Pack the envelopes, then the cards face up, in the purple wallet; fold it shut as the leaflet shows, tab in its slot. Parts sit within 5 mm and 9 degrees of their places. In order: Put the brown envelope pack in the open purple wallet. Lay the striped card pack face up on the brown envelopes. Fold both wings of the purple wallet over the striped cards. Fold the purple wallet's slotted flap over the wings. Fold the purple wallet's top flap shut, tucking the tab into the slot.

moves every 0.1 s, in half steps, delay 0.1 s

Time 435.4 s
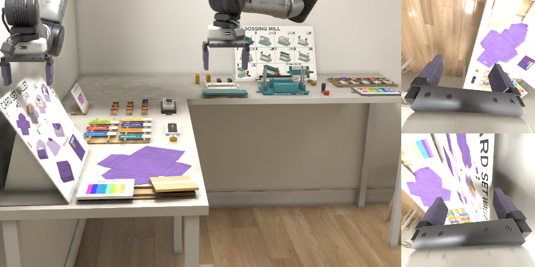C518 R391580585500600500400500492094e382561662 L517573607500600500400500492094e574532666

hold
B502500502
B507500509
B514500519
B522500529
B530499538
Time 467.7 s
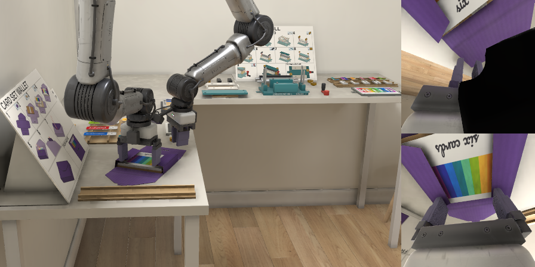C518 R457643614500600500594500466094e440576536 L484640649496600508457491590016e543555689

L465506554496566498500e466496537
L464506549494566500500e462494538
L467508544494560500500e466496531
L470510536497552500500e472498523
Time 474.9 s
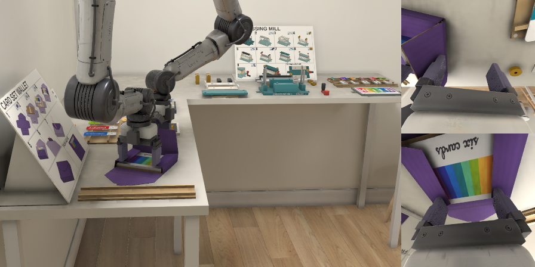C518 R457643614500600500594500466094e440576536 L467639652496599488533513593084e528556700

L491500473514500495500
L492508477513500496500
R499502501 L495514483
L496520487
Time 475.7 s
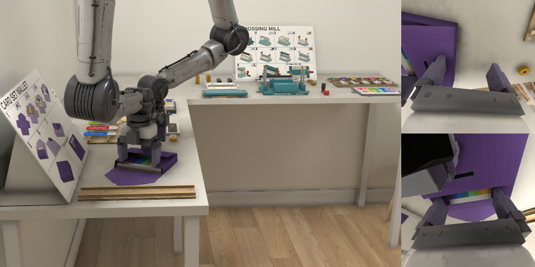C518 R457643614500600500594500466094e440576536 L464642645500600499534501594084e524563691

hold
R497500500 L500508503
hold
hold
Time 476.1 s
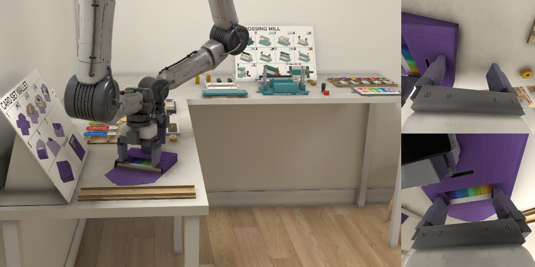C518 R457643614500600500594500466094e440576536 L464643645499600497533503594084e524562691

hold
hold
R499490499
R497482494500498500460
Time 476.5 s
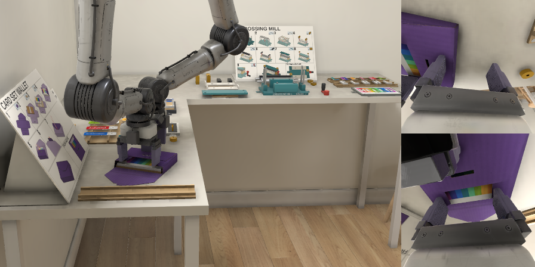C518 R456643614500600500594500466094e440576536 L464643645499600496533504594085e524562691

R495482488500486500460
R494490481499474499460
R490496474500458497500
R486498467500446497500
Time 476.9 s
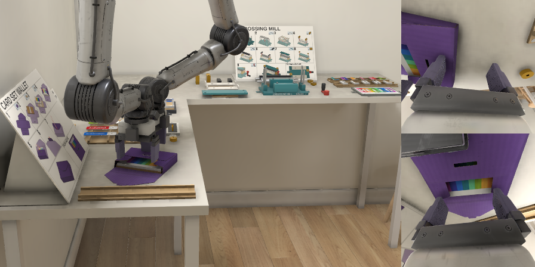C518 R455640611500600500598499478088e441576533 L464643645499600496533504594085e524562691

R485500460500438497460e539496454
R483500458500434497460e544494454
R482500457500432497464
R481500458501432499500
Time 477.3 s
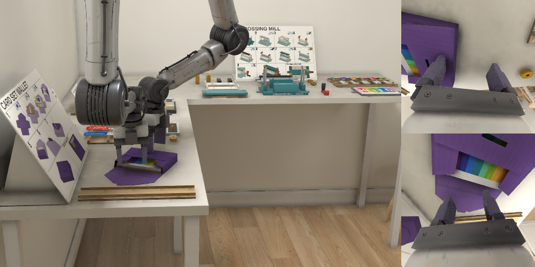C518 R452640603503600501597497522052e448575524 L464643645499600496533504594084e524562691

R482502457500432500500
R483502458501432499500
R483504461501432499500e531488466
R482508460501432499500e514488465
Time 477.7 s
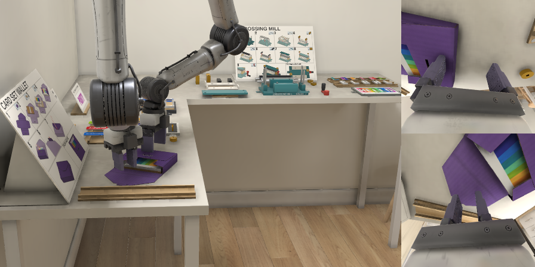C518 R448640595503600503575495566030e456573516 L464643645499600496533504594085e524562691

R483510464501438499500e497490467
R486512470501446499500e484490471
R491518478501458499500e481494482
R495522488500470500500e490498493
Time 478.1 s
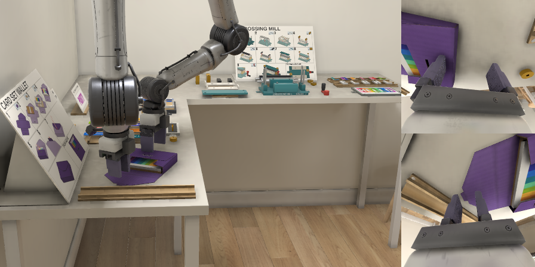C518 R445642588502600505542494591030e456571509 L464643645499600496533504594085e524562691

R499514496
R500504500500496500500
R499500499
hold
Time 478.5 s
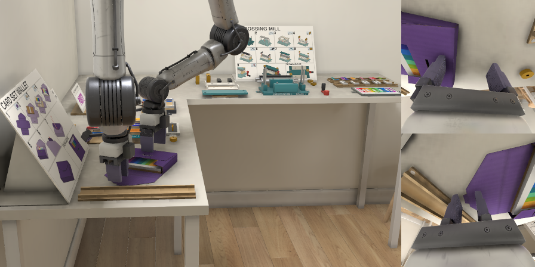C518 R445645587502600506533494594030e455570508 L464643645499600496533504594084e524562691

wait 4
R499500501
hold
hold
hold
R500508500501498499500
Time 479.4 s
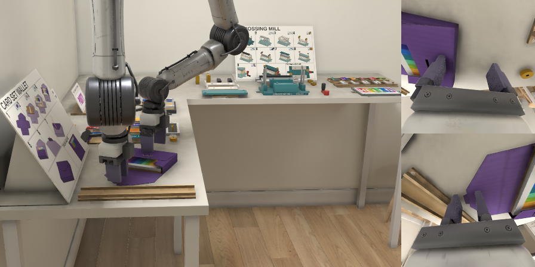C518 R445645587502600506533494594030e455570508 L464643645499600496533504594084e524562691

R501516501
R501518501
R501516501
R500512500499500501500
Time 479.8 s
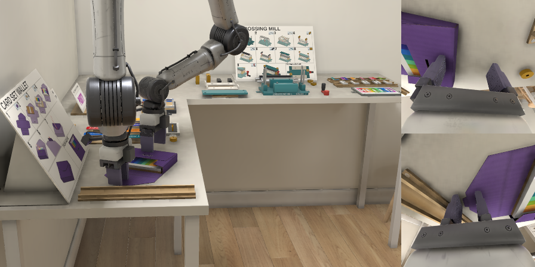C518 R445648587503600506532493594030e455571509 L464643645499600496533504594085e524562691

R500510500
R501504504
R502504509
R504504513
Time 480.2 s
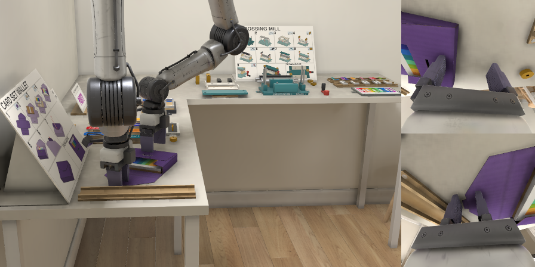C518 R445649587502600505532495595031e455571510 L464643645499600496533504594084e524562691

R505502517
R505502517497500500500
R504500513491500502500 L501508501
R504498513488500505500
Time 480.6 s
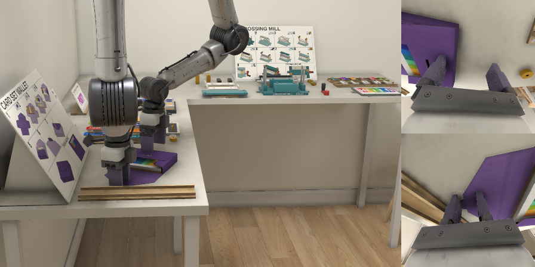C518 R445649589501600502532498595032e456572512 L464643645499600497533503594083e524562691

R504496513488500505500
R504496510490500504500
R500496497493500501500
R498494491504500499500
